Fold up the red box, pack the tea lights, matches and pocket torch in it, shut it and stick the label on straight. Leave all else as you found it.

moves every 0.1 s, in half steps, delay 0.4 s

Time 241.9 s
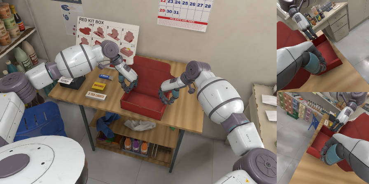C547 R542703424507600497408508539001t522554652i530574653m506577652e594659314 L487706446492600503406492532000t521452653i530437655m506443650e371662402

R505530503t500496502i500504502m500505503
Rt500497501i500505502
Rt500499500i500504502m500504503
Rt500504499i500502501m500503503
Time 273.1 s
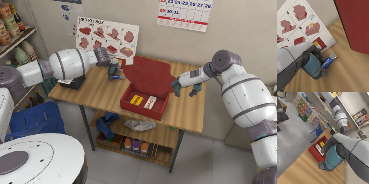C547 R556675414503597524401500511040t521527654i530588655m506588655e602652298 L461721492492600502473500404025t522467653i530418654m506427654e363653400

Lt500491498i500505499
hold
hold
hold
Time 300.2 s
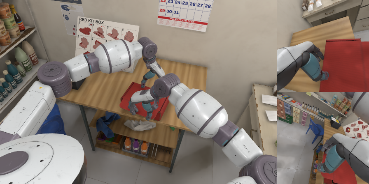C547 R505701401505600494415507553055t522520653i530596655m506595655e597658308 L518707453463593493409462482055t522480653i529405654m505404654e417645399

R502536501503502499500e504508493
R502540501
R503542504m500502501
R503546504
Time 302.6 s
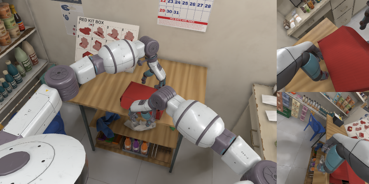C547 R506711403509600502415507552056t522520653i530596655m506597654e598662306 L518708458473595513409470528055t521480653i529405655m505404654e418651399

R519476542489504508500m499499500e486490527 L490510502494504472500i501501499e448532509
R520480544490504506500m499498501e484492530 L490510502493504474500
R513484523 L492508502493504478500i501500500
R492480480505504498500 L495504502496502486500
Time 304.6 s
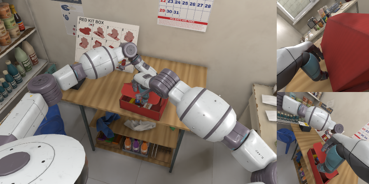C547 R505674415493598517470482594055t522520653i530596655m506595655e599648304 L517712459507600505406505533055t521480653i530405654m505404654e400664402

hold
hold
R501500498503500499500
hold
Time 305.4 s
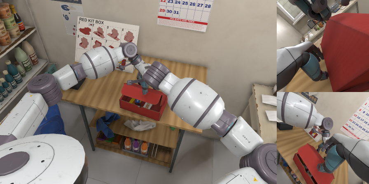C547 R507674425498598519490480598055t522520653i530596655m506595655e595647312 L517712458507600505406505533055t521480653i530405654m505404654e400664402

R497530480538496504500e526546446
R498526483540496505500
R499526486540496505500
R498524487540496505500
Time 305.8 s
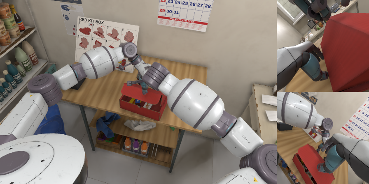C547 R507675425497596526490474596055t522520653i530596655m506595655e597651308 L516712459507600505406505533055t521480653i530405654m505404654e400664402

R501522489540498505500
R503518490539498507500
R505518491539500507500e505572457
R506518494537500506500e499570463
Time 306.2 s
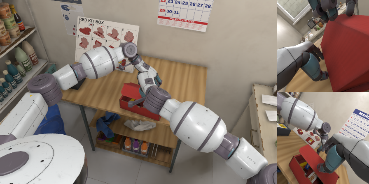C547 R506680423493583555489444582055t521520653i530596655m506595655e602663297 L517712458507600505406505533055t521480653i530405654m505404654e400664402

R502520501520500501500
R503518511498500499500t499500501
R504516522480500496500 Li500499500
R504516527468500497500
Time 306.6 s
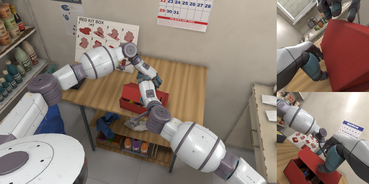C547 R507682422490567573491426567055t522520653i530596655m506595655e603677288 L517712458507600505406505533055t521480653i530405654m505404654e400664402

R503514529462500496500
R504514527460500495500
R504514527461500493500e486438552
R505516525461500493500t498502499e485440551
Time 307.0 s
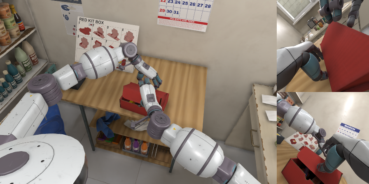C547 R508686424490570570490429570056t522520654i530596655m506595655e602674292 L517712459507600505406505533055t521480653i530404654m505404654e400664402

R503522520469500495500e485458542 L500502500500502500500
R502532513477500497500t497503499
R499544497496500500500 L501500498
R498548483511500501500t497505500 Li501501501
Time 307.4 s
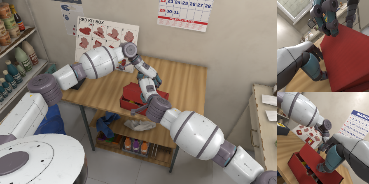C547 R508689428493588548488452587057t523519654i530596655m506595655e600661302 L517712459507600505406505533055t521480653i529404654m505404654e400664402

R499536484513500500500
hold
Rt497504499 Li502501500
Ri499499499
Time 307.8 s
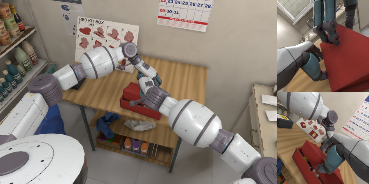C547 R507698428494592539488461591056t522519653i530596655m506595655e599663304 L517712459507600505406505533056t521480653i529403655m505404654e400664402

R501502503498500499500i499498499
R500504500488500498500
R500506500477498497500i500498500 Li501502499
R499508497471498496500e486460531
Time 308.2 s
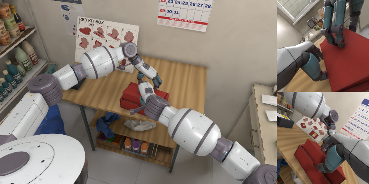C547 R507699427494591541488458590056t521520653i530597655m506595655e600664302 L517712459507600505406505533055t521480653i530404655m505404654e400664402

R499510497467500494500
R498510499466500496500t499504500i500497500m500499499 Li501501500
R499512502466500496500
R499510502466500496500
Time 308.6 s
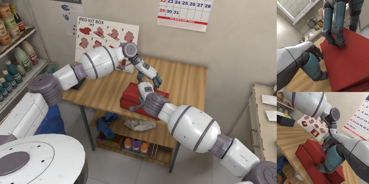C547 R507700426495596529487471595057t521520653i529597654m506597655e598660306 L517712459507600505406505533055t521480653i530405654m505404654e400664402

R499510502469500495500t500503500i500496500
R497506501480500496500t501500500
Rt501498500 Li499500500
Rt501497500
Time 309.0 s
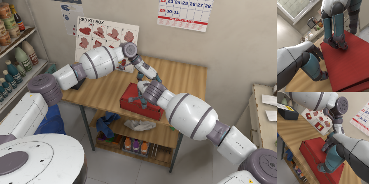C547 R507702425498600506487494599054t520522653i530597654m506596654e594654314 L517712458507600505406505534055t521480653i531405654m505404654e400664402

hold
R500502500i501499500 Li500499500
R499504502496500498500
R499508502494500499500i501500500
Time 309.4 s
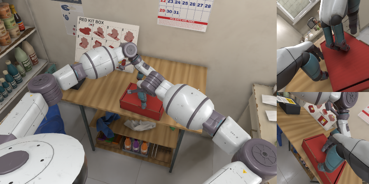C547 R507702424500600497487503599053t521522653i530594655m506596654e592652318 L517712458507600505406505534055t521480653i530405654m505404654e400664402

R499512502494498499500i500501500e496496507
R500512500494500499500e496496507
R500516500491500500500i500502501m500501501e492498511
R500520500491500500500i500502501
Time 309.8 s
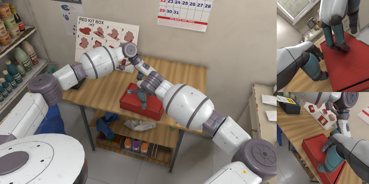C547 R507703424500600495487505599054t521520653i530594654m506596654e591652319 L517712458507600505406505534055t521480653i530405654m505404654e400664402

R500502500500500500500
Ri500503501
Ri500503500
Ri500502500 L500500500
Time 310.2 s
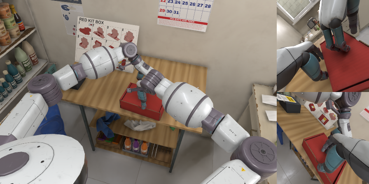C547 R507703425500600492487508599053t521520653i530593654m506595654e590651320 L517711458507600505406505534055t521480653i530404654m505404654e400663402

hold
hold
R500492500496500498500t500502500i500497500m500497500 L482462513t500498500i500502500m500502500
R500482500t500506500i500494500m500494500 L460426524t500494500i500505500m500505500
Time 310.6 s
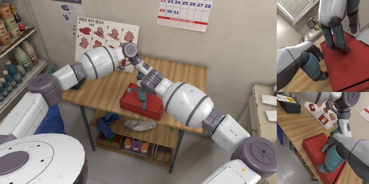C547 R507702425500600493487507599055t521520653i530595655m506596655e591651319 L517712458507600505406505534055t521480653i530404654m505404654e400664402

R500472500t500509500i500490500m500491500 L441408525499492493500t500491500i500509500m500509500
R498470499t500511500i500489500m500490500 L435424516500484487500t500490500i500510500m500510500e411480505
R498470499t500510500i500489500m500489500 L435450504499478481500t501493499i500504500m500502500e385498500
R499472502500498500500t500510500i500494500m500495500 L440474493499474477500t500502500i500499500m501500500
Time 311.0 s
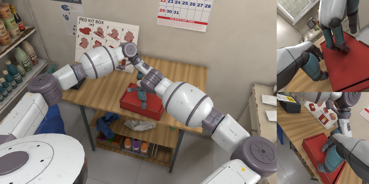C547 R507702425501600492487508599052t521521653i530594655m506594655e590650320 L515707460507600505406505534053t521479653i530405654m505405654e398660402

R504482509500492500500t500503500i500495500m500495500 L443488488498472474500t500501500i500501500m500502500
R509490516502488501500t500503500m500496500e501496498 L444490486498472474500i500501500m500501500
R510494519501484503500i500496499m500498499e501498498 L444492486500472475500t501485497i500510498m500504499
R510494519502484501500t501509498i500493498m500497499 L444492486500472475500t500500501i500500501m500501500
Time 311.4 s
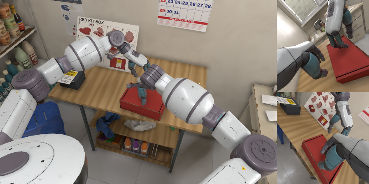C547 R507695424501600492486508599025t521535653i530580655m506581655e590649320 L500693462518598507403517520035t521469653i530414654m506413654e376659402

R509496518500484500500t500501500i500501500m500499500 L445492484498472474500t500502501i500498501m500499501
R509496518502484501500i500503501 L444494486498472474500t501492498i500505499m500504499
R509494521502482501500 L446492487500472475500t500500501i500501500m500501500
R510494519502482501500i500501500 L447492485500472475500t500502500e409500454
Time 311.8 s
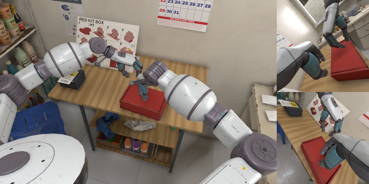C547 R508693427501600493477507597019t521538653i530576654m506578654e590648320 L491691460532594511405532502026t522463652i530419653m506416654e352665397

R510494519500484500500 L448492484501470476500t499506501
R511496517502484501500 L448494484503470477500
R508496515502486501500 L454496480504474480500e437510457
R508496515500486500500 L463500480504478484500e453542461
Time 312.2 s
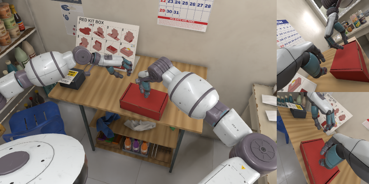C547 R510692432502600494463506593018t521539653i530577655m506577654e589649321 L479688457547586520416551480027t522465653i530418654m506417654e332667388

R506496514500488500500 L466502482506478485500
R508498515500488500500 L465502484507476486500
R507496513502486501500 L465502484509474487500
R509496514502486501500 L468502483510474489500
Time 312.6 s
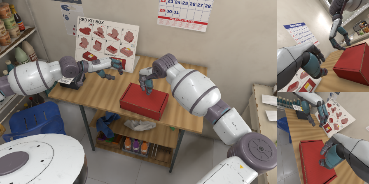C547 R512691435502600495455505589018t521539653i530577655m506577654e588650323 L470687454554579530428562468030t521467653i530417655m506417654e318669379

R508496515502488501500 L469504481514474491500
R509496516500486500500e492498511 L469504481516472491500
R509494518500484500500e492496511 L466506480516468491500
R509494518500484500500 L465506477517466489500
